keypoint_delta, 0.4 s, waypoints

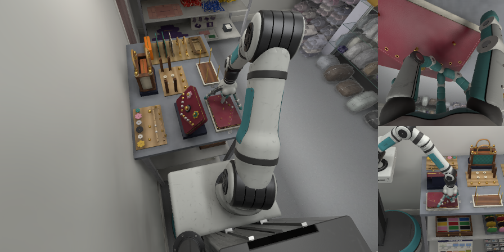R 205 769 623, 0 100 0, 36 0 93, 9, tips 0 -12 132, 101 -33 138, 7 10 133, -7 10 132, -105 -34 136. Base. Head -12 60. Camera 825, 0 87 50, 100 0 0

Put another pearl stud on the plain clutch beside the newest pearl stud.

R501507500501500504497500496t500501498i500500500m499498499r501499499l499500499 B500500500
